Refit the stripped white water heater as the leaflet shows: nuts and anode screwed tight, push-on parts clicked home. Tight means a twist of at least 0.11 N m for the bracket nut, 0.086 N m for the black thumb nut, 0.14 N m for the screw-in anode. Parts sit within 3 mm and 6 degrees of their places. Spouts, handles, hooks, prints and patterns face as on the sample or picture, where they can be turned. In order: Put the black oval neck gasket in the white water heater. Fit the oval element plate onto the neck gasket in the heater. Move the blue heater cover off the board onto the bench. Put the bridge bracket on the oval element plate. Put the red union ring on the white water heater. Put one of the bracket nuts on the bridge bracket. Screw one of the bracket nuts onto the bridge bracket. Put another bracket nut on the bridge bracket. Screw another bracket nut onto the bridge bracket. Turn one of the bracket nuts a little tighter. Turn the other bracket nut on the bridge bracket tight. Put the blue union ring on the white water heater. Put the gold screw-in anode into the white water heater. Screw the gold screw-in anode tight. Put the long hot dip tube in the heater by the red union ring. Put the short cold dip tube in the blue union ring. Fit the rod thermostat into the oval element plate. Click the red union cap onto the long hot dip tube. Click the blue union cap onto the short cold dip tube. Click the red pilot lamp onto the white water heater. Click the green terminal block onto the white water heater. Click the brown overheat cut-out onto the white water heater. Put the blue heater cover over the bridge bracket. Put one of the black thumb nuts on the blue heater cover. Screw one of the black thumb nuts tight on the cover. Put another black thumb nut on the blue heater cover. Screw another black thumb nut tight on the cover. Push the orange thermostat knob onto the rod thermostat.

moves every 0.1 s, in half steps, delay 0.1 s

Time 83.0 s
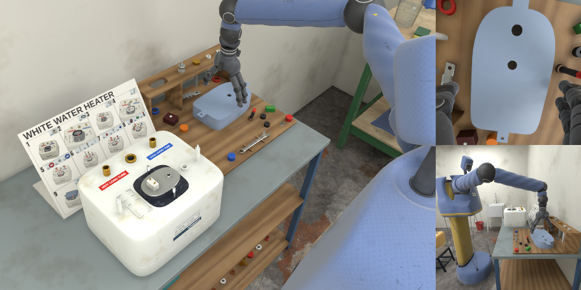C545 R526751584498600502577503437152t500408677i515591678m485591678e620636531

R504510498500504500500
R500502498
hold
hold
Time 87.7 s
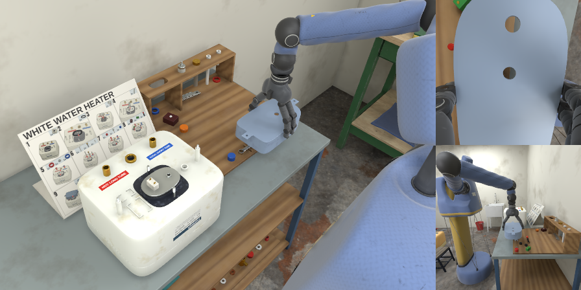C545 R571748532499600501572501431151t500411678i515584678m485584679e674631523

R550542429
R542544439498502498500
R529540454
R516534471
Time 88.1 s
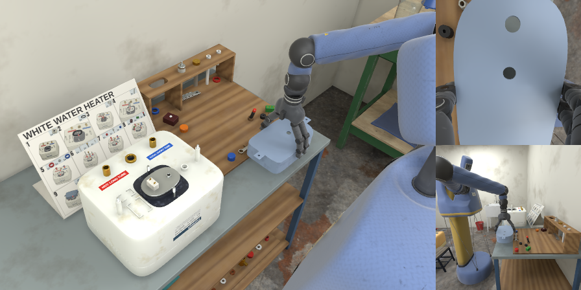C545 R579756520499600501571501430151t500411678i515584678m485584679e680635521

R507530484
R505530492
R502528496
R500524496t500510503i500489503m500490503
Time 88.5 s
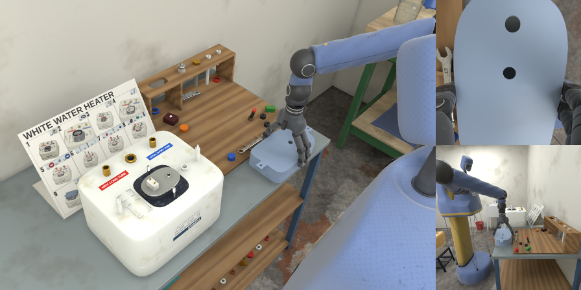C545 R581765517500600500571500430151t500411678i515584678m485584679e681640522

R500512498
hold
hold
hold
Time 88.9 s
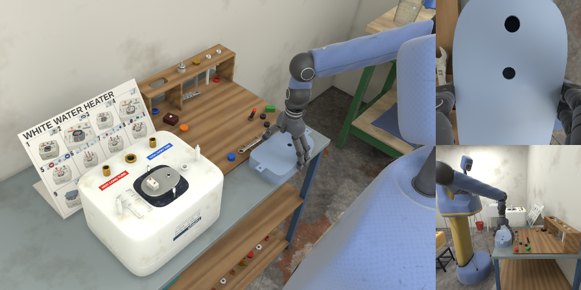C545 R581767518499600500571501430150t500410677i515583679m485583679e681641522

R500500496t500508503i500492502m500494502
Rt500503501i500497501m500498501
Rt500499500i500501500m500501500
Rt500499500i500502500m500502500
Ri500503500m500502500
hold
R500498498
Rt500501501
R500494498
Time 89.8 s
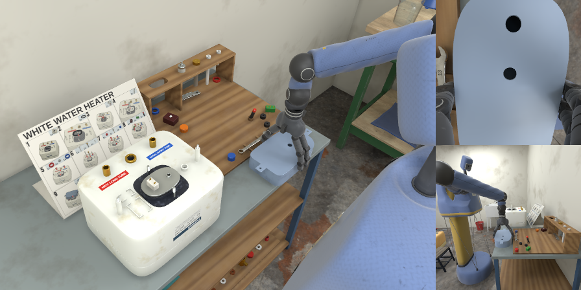C545 R581767518499600500571500430152t500408676i515587678m485587678e681641522

R500482496m500499501
R500468496t500502501
R500452498
R498444498t500500499i500503500m500502500
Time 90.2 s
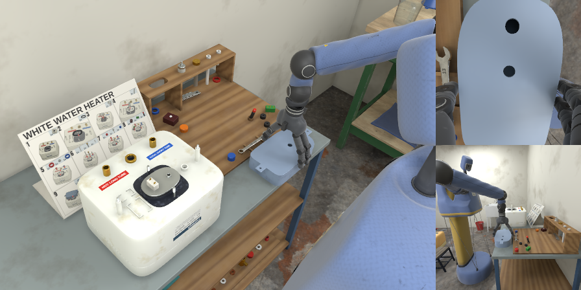C545 R581763517499600500571500430152t500409677i515587678m485587679e682640521

R500448498t500499499m500503499
R500462498m500503499
R500478498
hold
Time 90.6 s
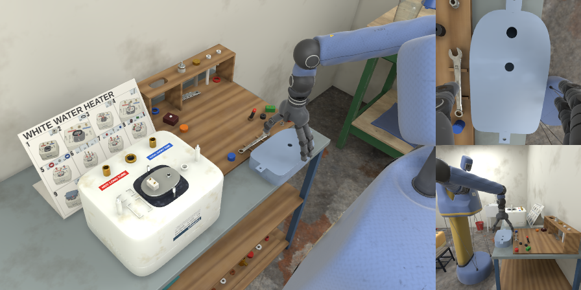C545 R581753518499600500571501430152t500409677i515590678m485589679e684637520

hold
hold
hold
Rt500507504i500496502m500497502
Rt500541513i500481508m500481508
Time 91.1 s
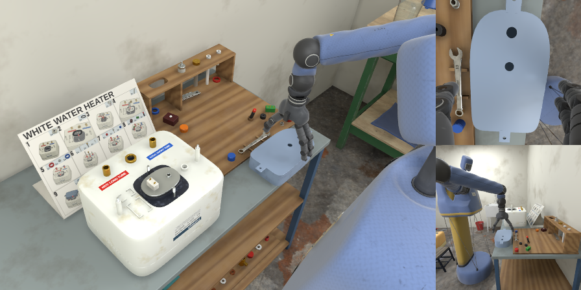C545 R581753517499600500571500430152t500408676i515590678m485590678e684637520

Rt500582510i500454512m500454512
Rt500611489i500439510m500440510
Rt500597473i500445504m500445504
hold
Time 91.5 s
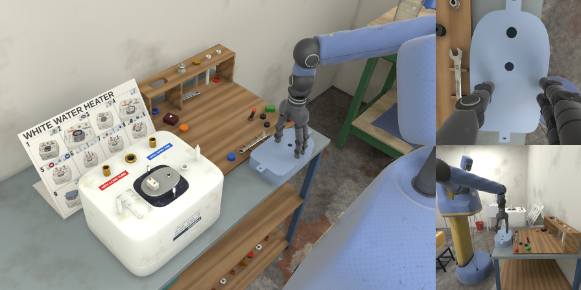C545 R581753517499600500571500430044t500485688i515551690m485551690e684637520

hold
Rt500517489
Rm500486499
R500486498t500515489i500486499m500487499
